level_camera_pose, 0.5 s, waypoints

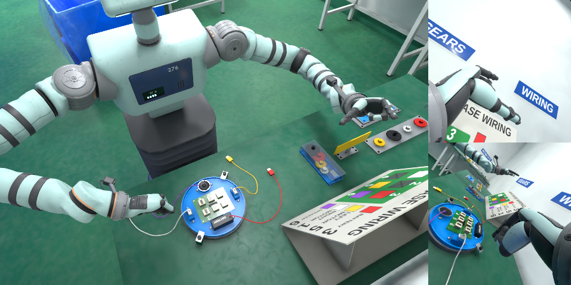R -155 627 277, 41 91 3, 91 -41 7, 0, tips 18 37 68, 15 39 104, 5 36 62. L 308 433 393, -57 -20 -80, -74 55 39, 61, tips 13 11 103, 13 -89 104, 5 -37 62. Base. Camera 771, -5 78 62, 100 6 0
R461657319541591503591459507000t500500500i500500500m500500500 L577608348443480420426555539061t500500500i500500500m500500500 B500500500

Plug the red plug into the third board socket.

Rt501501501i500501501 L533633338407524473505583556061
